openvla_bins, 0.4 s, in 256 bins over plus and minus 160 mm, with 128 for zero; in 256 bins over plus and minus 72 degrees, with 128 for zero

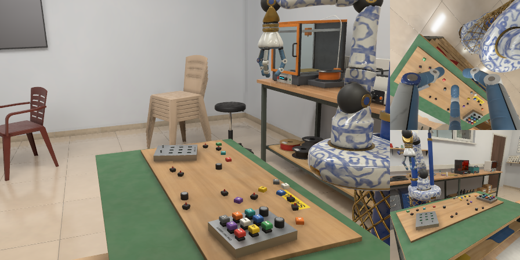R 282 -215 1397, 4 97 25, 51 20 -84, 39, tips 0 -32 147, 22 13 147, -22 13 147. Base. Camera 462, -4 -97 -25

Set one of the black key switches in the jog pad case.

128 128 128 128 128 128 26 128 132 128 127 128 128 129 128 128 176 126 130
